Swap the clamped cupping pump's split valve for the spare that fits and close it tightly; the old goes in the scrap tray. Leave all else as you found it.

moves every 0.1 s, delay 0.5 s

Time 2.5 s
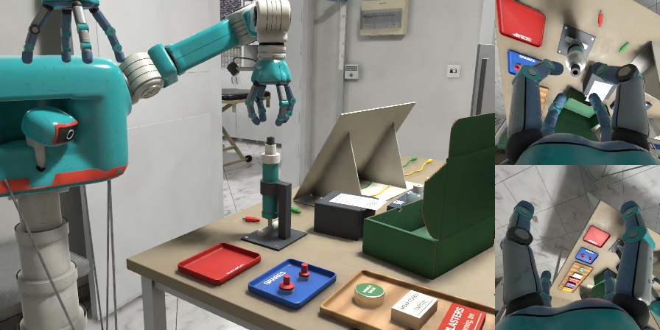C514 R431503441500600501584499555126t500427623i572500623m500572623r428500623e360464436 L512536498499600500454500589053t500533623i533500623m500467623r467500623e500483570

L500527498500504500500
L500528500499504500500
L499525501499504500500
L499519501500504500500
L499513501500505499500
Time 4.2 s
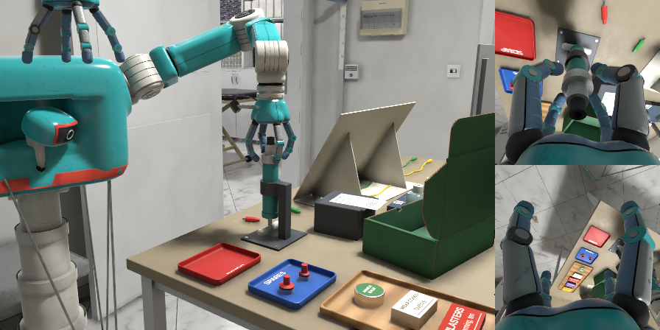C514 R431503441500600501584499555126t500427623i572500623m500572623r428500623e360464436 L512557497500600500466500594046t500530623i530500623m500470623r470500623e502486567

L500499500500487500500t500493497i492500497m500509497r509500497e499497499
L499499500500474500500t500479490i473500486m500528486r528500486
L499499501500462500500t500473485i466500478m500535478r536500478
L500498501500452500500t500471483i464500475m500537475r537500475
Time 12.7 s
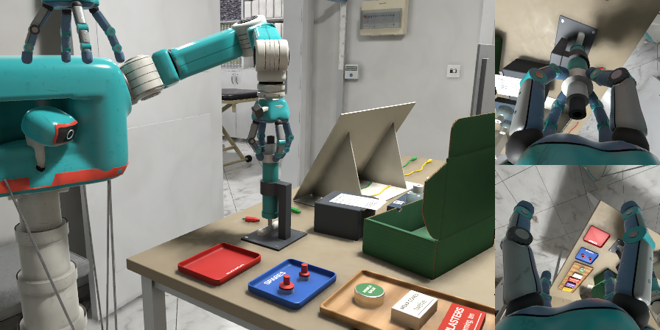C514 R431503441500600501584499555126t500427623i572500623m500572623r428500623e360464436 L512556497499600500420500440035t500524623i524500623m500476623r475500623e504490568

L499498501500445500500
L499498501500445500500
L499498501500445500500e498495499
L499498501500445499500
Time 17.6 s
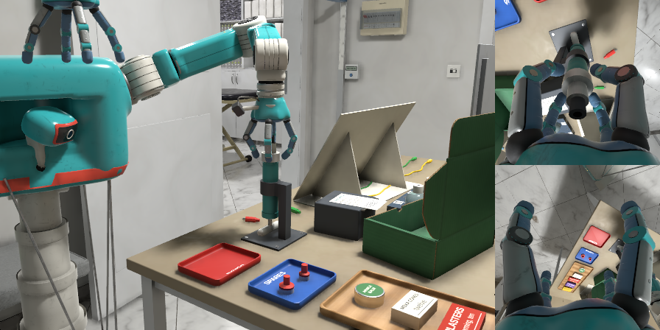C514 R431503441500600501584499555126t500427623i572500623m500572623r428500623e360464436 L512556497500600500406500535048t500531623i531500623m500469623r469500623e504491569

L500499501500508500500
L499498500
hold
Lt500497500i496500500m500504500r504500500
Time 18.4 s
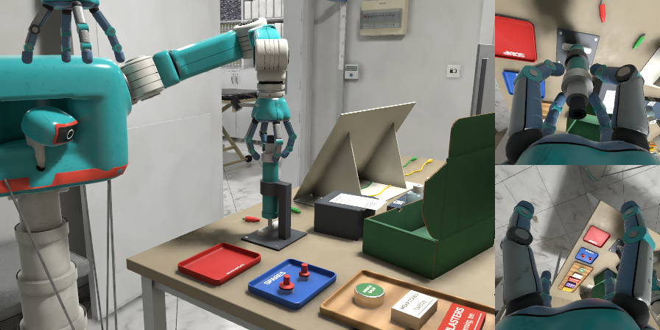C514 R431503441500600501584499555126t500427623i572500623m500572623r428500623e360464436 L512556497500600500471500596048t500531623i531500623m500469623r469500623e504491569

L499498501500479500500t500496500i496500500m500505500r505500500
L499498501500465500500t500501500i499500500m500501500r501500500e499497499
L499499501500454499500t500496499i494500498m500507497r507500497
L499499501500448499500t500492497i487500495m500514494r514500494
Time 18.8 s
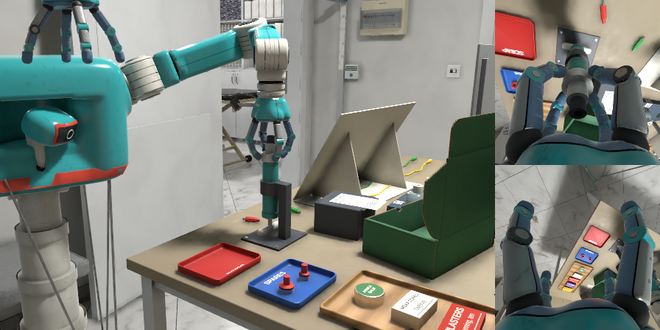C514 R431503441500600501584499555126t500427623i572500623m500572623r428500623e360464436 L512556497500600500464500593039t500526623i527500623m500474623r474500623e504491569

L499499501500445500500t500488495i483500493m500518492r518500492
L499498501499445500500t500490496m500517493e499497498
L499498501499445499500t500494498i490500496m500512496r511500496
L499498501500445500500
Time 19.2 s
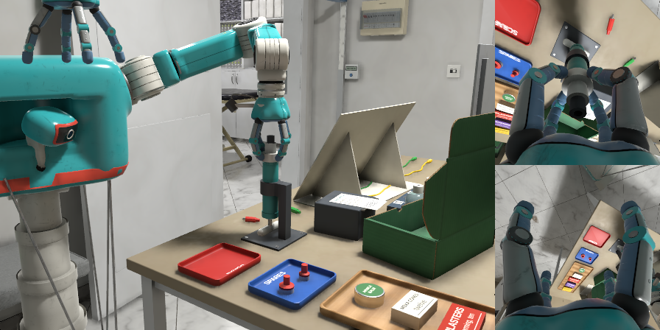C514 R431503441500600501584499555126t500427623i572500623m500572623r428500623e360464436 L512556497500600501426500567038t500526623i526500623m500475623r475500624e504491568

L499498500500445500500i489500495m500512495r512500495
L499498500500445500500i489500496r511500496e499496499
L499498501500445499500
L499498500500444499500
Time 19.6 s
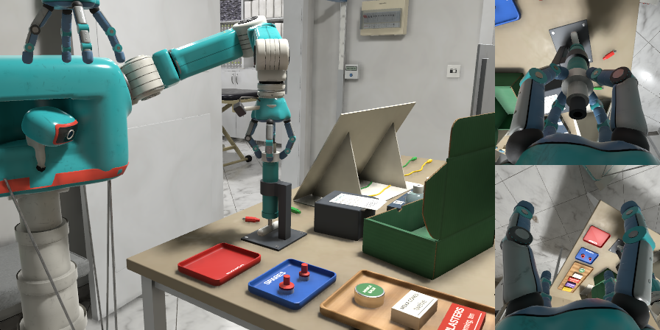C514 R431503441500600501584499555126t500427623i572500623m500572623r428500623e360464436 L512556497500600500402500480035t500524622i525500623m500476623r476500623e504490568

L499498500499445500500m500511496
L499498501499445500500t500493497m500512495r512500495
L499498500500445500500t500492497i487500495m500514495r514500495e498496499
L500498500501445500500t500493498i489500496m500511496r511500496
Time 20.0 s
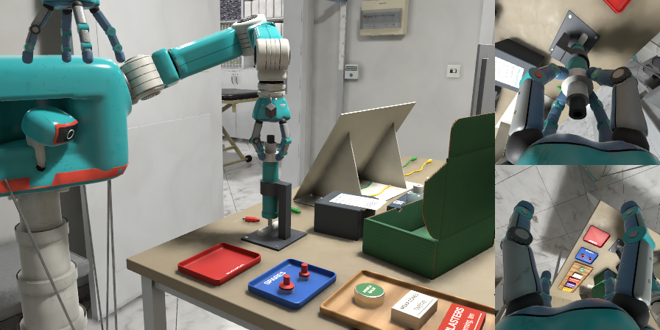C514 R431503441500600501584499555126t500427623i572500623m500572623r428500623e360464436 L512556497500600501441500419035t500525623i525500623m500476623r476500623e503489568

L500498501500445499500
L499499501500445499500t500493497i488500495m500513495r513500495
L499499501500445500500i489500496m500512495r511500495e499496499
L500498501500445500500r511500496
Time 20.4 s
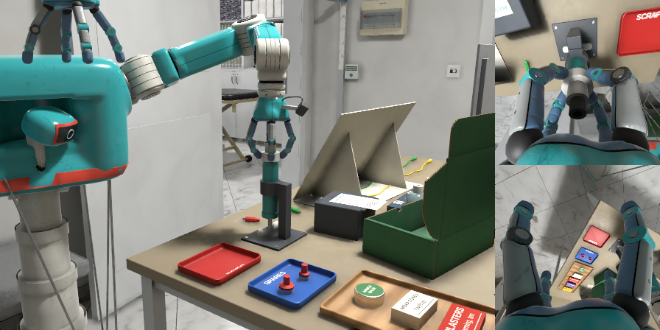C514 R431503441500600501584499555126t500427623i572500623m500572623r428500623e360464436 L512556497499600500531500405035t500524622i525500623m500476623r476500623e503488568

L500498501500445500500m500511496
L499499501500445500500
L499498501500445500500
L499498501500444500500e498495498
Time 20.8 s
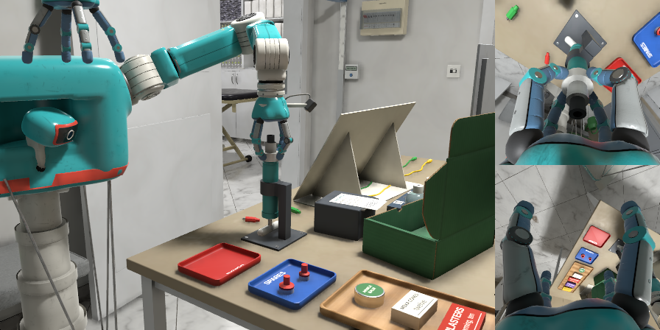C514 R431502441500600501584499555126t500427623i572500623m500572623r428500623e360464437 L512556497500600499591500459035t500525622i525500623m500476623r476500623e503487568

L499499501500444500500
L499498501500446500500
L499499501500451500500
L499499501501459500500m500512495r512500495
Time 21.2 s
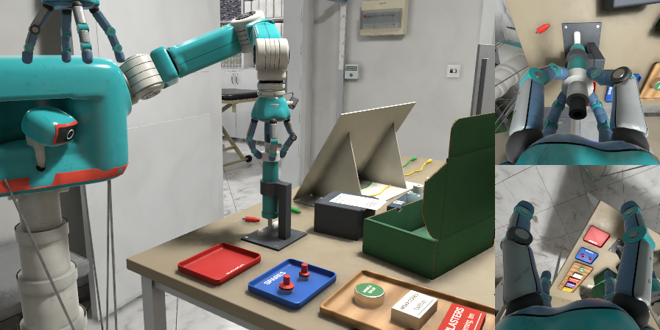C514 R431503441500600501584499555126t500427623i572500623m500572623r428500623e360464436 L512556497500600499595500531035t500525622i525500623m500476623r476500623e503487568

L499498501500476500500
L499499501500492500500t500492497i488500496m500513495r513500495
Lt500493498i490500497m500511496r511500496
Li489500496m500512495r512500495
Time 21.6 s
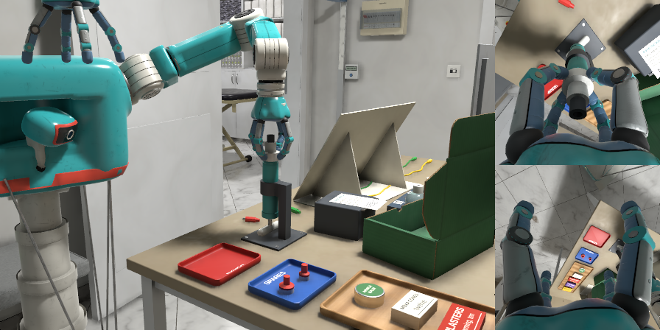C514 R431503441500600501584499555126t500427623i572500623m500572623r428500623e360464436 L512556497501600500537500593035t500525622i524500623m500476623r476500623e502486568

Lt500494498i491500497m500510497r510500497
L499499501500503500500t500498499i497500499m500503499r504500499
L499499501500507500500t500501500i501500500m500499500r499500500
L499499501500521500500t500502500i502500500m500498500r498500500
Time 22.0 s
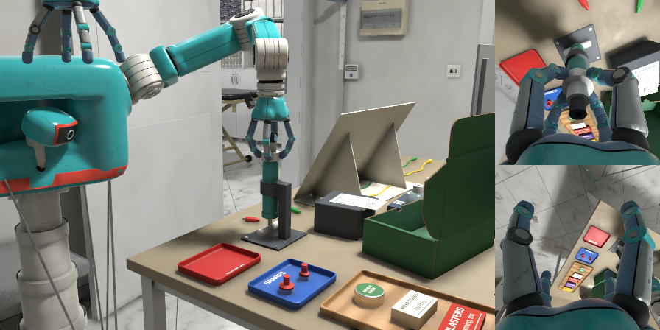C514 R431503441500600501584499555126t500427623i572500623m500572623r428500623e360464437 L512556497501600500524500597035t500525622i524500623m500476623r476500623e502486568

L499499501500536500500t500503500i503500500m500497500r497500500e500499500
L500498500500548500500t500504500i504500500m500497500r497500500
L500498500500555500500t500502500m500497500
L500499501500557500500t500501500i503500500m500497500r497500500
L500499501500558500500t500501500
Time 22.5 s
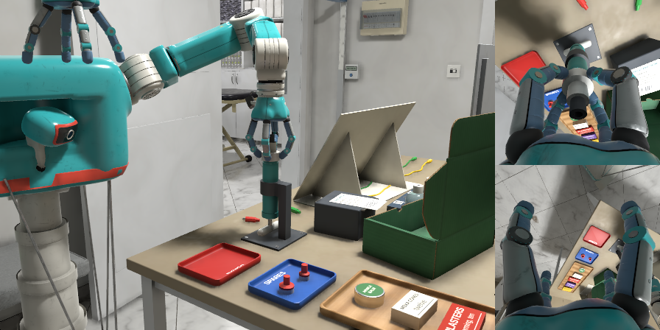C514 R431503441500600501584499555126t500427623i572500623m500572623r428500623e360464436 L512556497501600500539500592039t500526623i526500623m500474623r474500623e502486568

L500498501500558500500m500498500e500501500
L499498500500558500500t500502500i501500500
L499498500500558500500
L500499501500558500500
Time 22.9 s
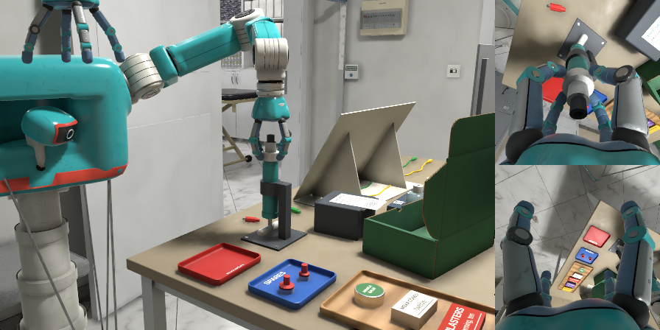C514 R431503441500600501584499555126t500427623i572500623m500572623r428500623e360464436 L512556497500600500593500537045t500529623i529500623m500471623r471500623e503487568

L500499501500558501500e500500500
L500498501500558501500
L499498500500558500500
L499499501500558500500
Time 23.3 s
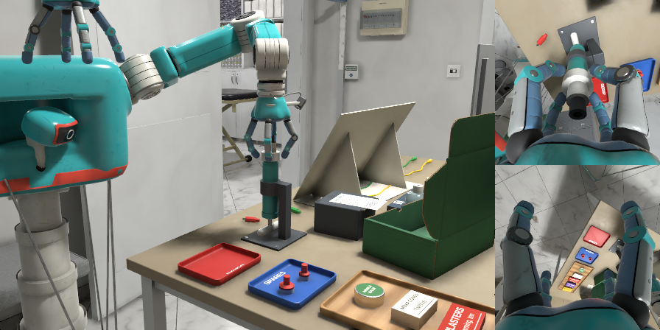C514 R430503441500600501584499555126t500427623i572500623m500572623r428500623e360464436 L512556497500600500588500452048t500531623i531500623m500469623r469500623e503488568

L500499501500558500500
L500498501500557500500e500500500
L499499500500552500500
L499498500500543500500
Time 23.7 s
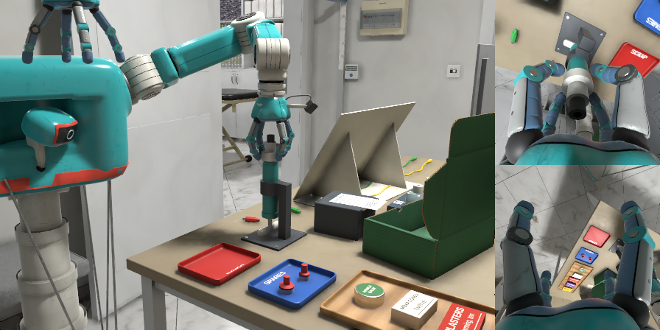C514 R431503441500600501584499555126t500427623i572500623m500572623r428500623e360464436 L512556497499600500519500402049t500531623i531500623m500469623r469500623e503489568

L500499501500525500500
hold
hold
hold
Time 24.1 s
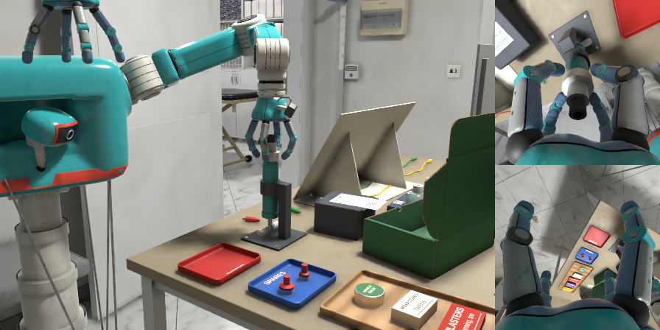C514 R431503441500600501584499555126t500427623i572500623m500572623r428500623e360464437 L512556497500600501446500416049t500531623i531500623m500469623r469500623e503489568

L499499501500498500500t500496500i496500500m500505500r505500500
L499499501500495500500
L500498500500493500500t500496500i496500500m500505500r505500500
L500498500500490500500t500496500i496500500m500505500r505500500
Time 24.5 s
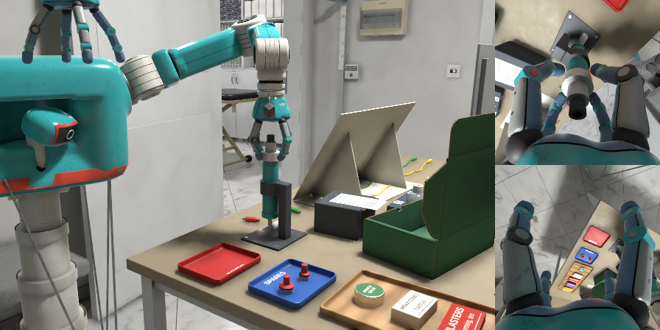C514 R431503441500600501584499555126t500427623i572500623m500572623r428500623e360464436 L512556497500600500423500436049t500531623i531500623m500469623r469500623e504490568

L499499501500478500500t500496500i496500500m500505500r505500500
L499499501500464500500t500496501i496500501m500501500r501500500e499497500
L499499501499453500500t500498499i496500499m500505498r505500498
L499499500499447500500t500492496i487500494m500514494r514500494
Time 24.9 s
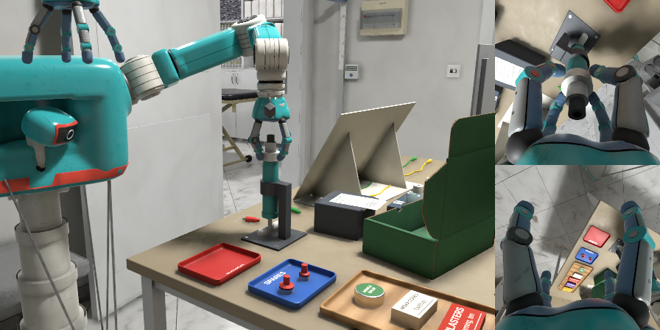C514 R431503441500600501584499555126t500427623i572500623m500572623r428500623e360464436 L512556497500600500426500432042t500528623i528500623m500473623r473500623e504490568

L499499501500444500500t500487494i480500490m500522490r522500490
L499499500500443500500t500489495i483500492m500518492r518500492e499496498
L499498500500443500500t500490496i485500494m500516493r516500493
L499498500500443500500t500489496i484500493m500517493r517500493
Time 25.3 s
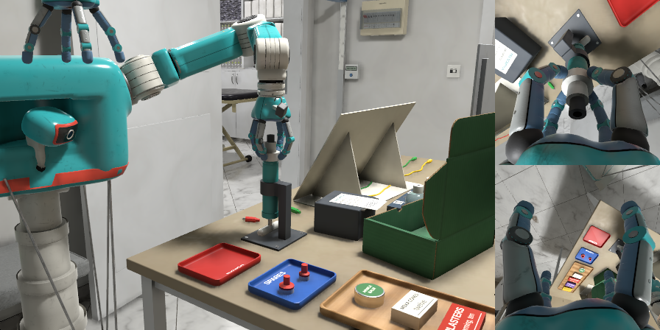C514 R431503441500600501584499555126t500427623i572500623m500572623r428500623e360464436 L512556497500600500469500405038t500525624i526500624m500474624r474500624e503489568

L500498500500443499500t500488495i481500492m500519492r519500492
L499498500500443499500t500489496i484500493m500517493r517500493e498496499
L499498500500443500500t500490496m500516493r516500493
L500498501500442500500
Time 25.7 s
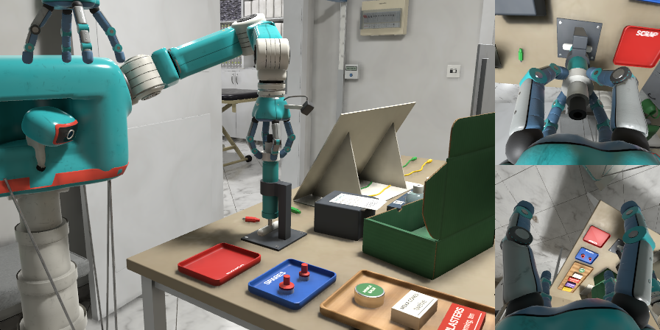C514 R431502441500600501584499555126t500427623i572500623m500572623r428500623e360464436 L512556497499600500552500415035t500525622i524500623m500476623r476500623e503488568

L500498501500443500500t500488495i482500492m500518492r518500492
L499498501500443500500t500490496i485500494m500516494r516500494e499496499
L499498501500443500500
L499497500500444500500t500488495i483500492m500518492r518500492
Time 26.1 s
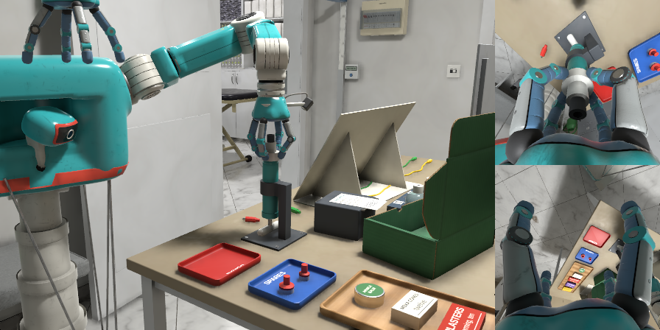C514 R431503441500600501584499555126t500427623i572500623m500572623r428500623e360465436 L512556497500600500599500484035t500525622i524500623m500476623r476500623e502487568

L500496500500450500500t500487494i481500491m500520490r521500490
L500495501500458500500t500485494i478500490m500522489r523500489
L499496501500475500500
Le499497498
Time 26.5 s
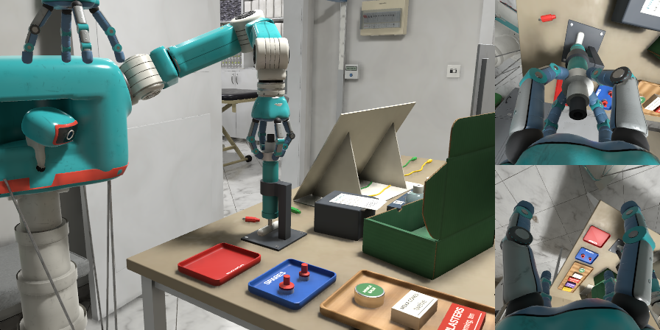C514 R431502441500600501584499555126t500427623i572500623m500572623r428500623e360464437 L512555497500600499576500566035t500525622i524500623m500476623r476500623e502486568

L499499500500499500500t500488495i482500492m500519492r519500492
Lt500490496i485500494m500515494r516500494
L500498501500501500500
L500493501500506500500r516500493
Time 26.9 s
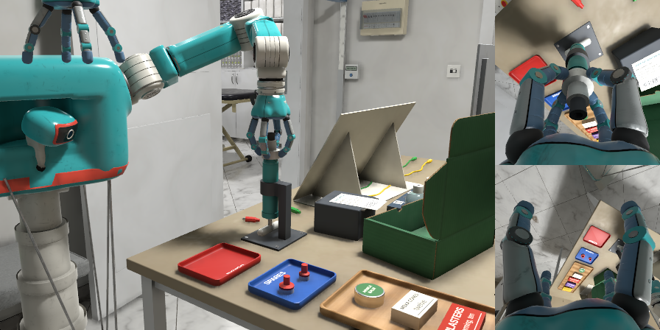C514 R431503441500600501584499555126t500427623i572500623m500572623r428500623e360464436 L512554497500600500527500596034t500524622i524500622m500476623r476500623e502486568

L499488501500511500500
L499482501500515500500
L496478500500518500500
L484477494500519500500
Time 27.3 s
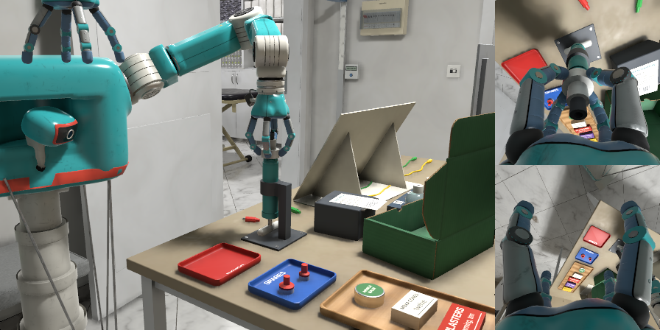C514 R431503441500600501584499555126t500427623i572500623m500572623r428500623e360464436 L512554497500600500524500597035t500524622i524500622m500476623r476500623e502485568

L470481489500518500500
L461497485500519500500
L459514484500519500500e500492481
L463528487500518500500
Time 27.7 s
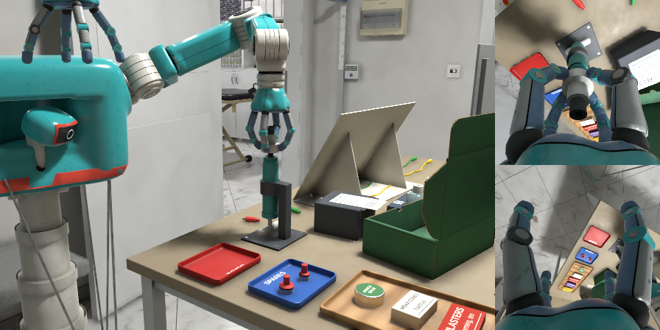C514 R431503441500600501584499555126t500427623i572500623m500572623r428500623e360464436 L512549497500600500542500591035t500524623i524500622m500476623r476500623e501484569

L468536489500518500500t500488495i483500492m500518492r518500492
L472541490500519500500t500489495i484500493m500517493
L473541490500519500500t500488495i482500492m500519492r520500492
L473541490500518500500t500486494i480500491m500521491r522500490e503509466
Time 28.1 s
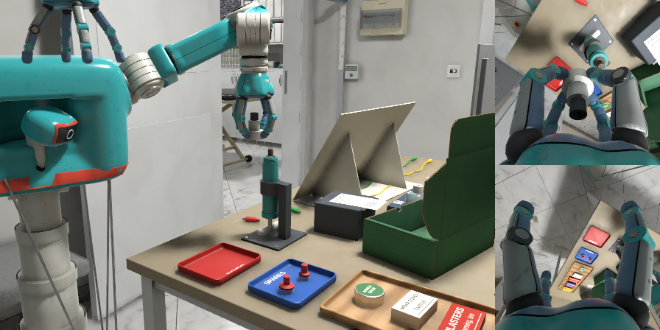C514 R430502441500600501584499555126t500427623i572500623m500572623r428500623e360464436 L498545492500600500566500575035t500524623i524500622m500476623r476500623e501481563

L473541490500518500500t500485493i479500490m500522490r523500489e501510463
L474542491499519500500e500513461
L475542491499519500500
L480538493500519500500
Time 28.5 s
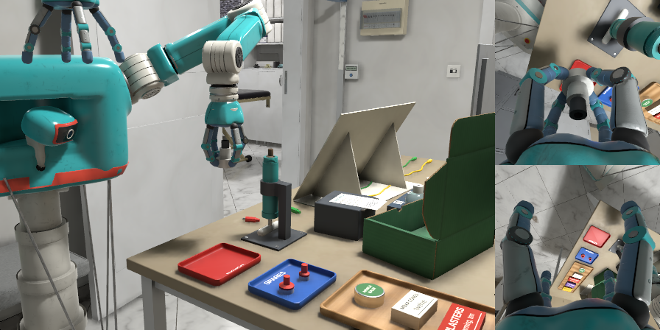C514 R431503441500600501584500555126t500427623i572500623m500572623r428500623e360464436 L484562487500600500585499553035t500524622i524500622m500476623r476500623e503483551

L485534495500518500500
L491526497500518500500
L496519500500518500500t500490496i485500494m500515494r516500493
L499513501499516500500
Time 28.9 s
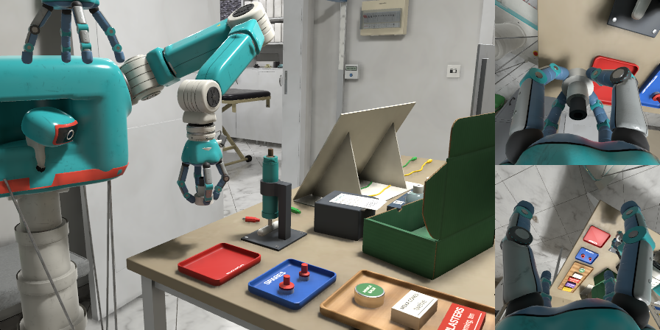C514 R431502441500600501584499555126t500427623i572500623m500572623r428500623e360464436 L471584482500600500597500523034t500524622i524500622m500476623r476500623e503489533

L500509501499513500500e498504494
L500504501500508500500e497501494
Le499500498
hold
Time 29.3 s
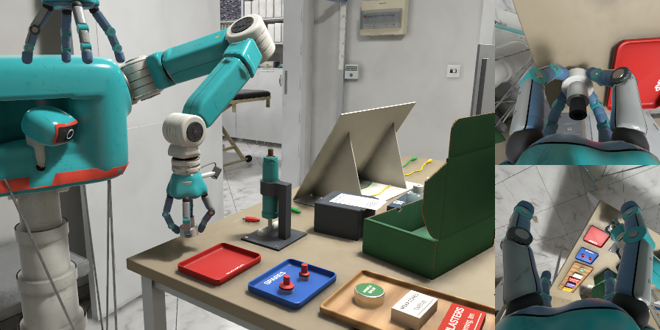C514 R431503441500600501584499555126t500427623i572500623m500572623r428500623e360464436 L467595480500600501600500499034t500524622i524500622m500476623r476500623e502496524

hold
L500499500
L500501500
L500503501
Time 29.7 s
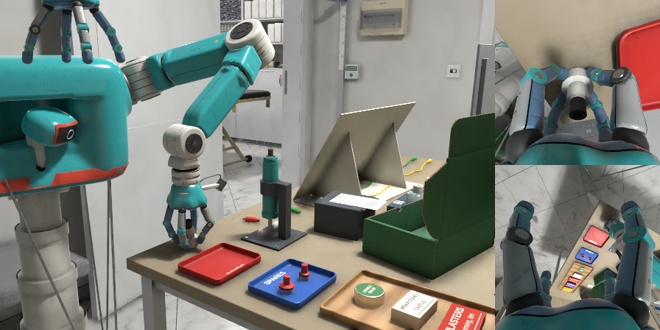C514 R431502441500600501584499555126t500427623i572500623m500572623r428500623e360464436 L467599480500600500598500482035t500524622i524500622m500476623r476500623e502497523

L500503501
L499503500
L499504500
L500504501
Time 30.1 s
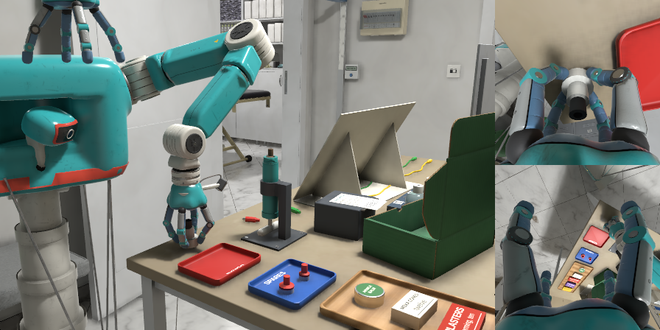C514 R431503441500600501584499555126t500427623i572500623m500572623r428500623e360464436 L467600480500600500599500483035t500524622i524500622m500476623r476500623e502498522

L500504501
L500498501t500488495i482500492m500518492r518500492
hold
hold
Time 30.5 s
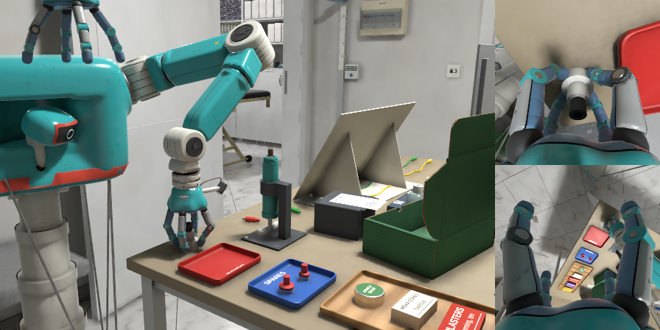C514 R431503441500600501584499555126t500427623i572500623m500572623r428500623e360464436 L467602480500600500599500483035t500524622i524500622m500476623r476500623e502499522

hold
hold
hold
L500499501500502499500t500494498i491500497m500509497r509500497
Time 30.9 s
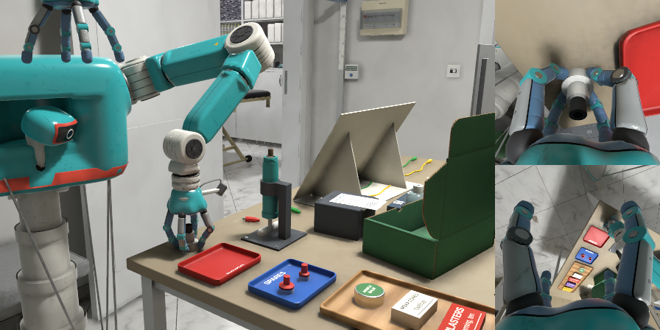C514 R431503441500600501584499555126t500427623i572500623m500572623r428500623e360464436 L467602480500600500599500483035t500524622i524500622m500476623r476500623e502499522

L499499501500504499500t500499500i499500500m500501500r501500500
L499499501500505500500t500501500i501500500m500499500r499500500
L500498501500504500500t500503500i503500500m500497500r498500500
L500494500500502500500t500504500i504500500m500497500r497500500
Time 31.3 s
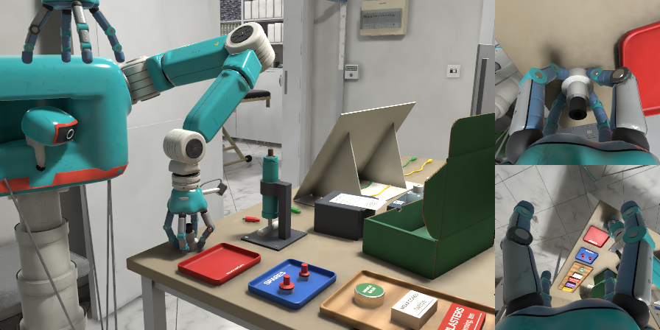C514 R431503441500600501584499555126t500427623i572500623m500572623r428500623e360464436 L467602480500600500598500483035t500524622i524500622m500476623r476500623e502499522

L499489500t500505500i505500500m500494500r494500500
L499482500
L500476501i503500500
L502467502t500501500
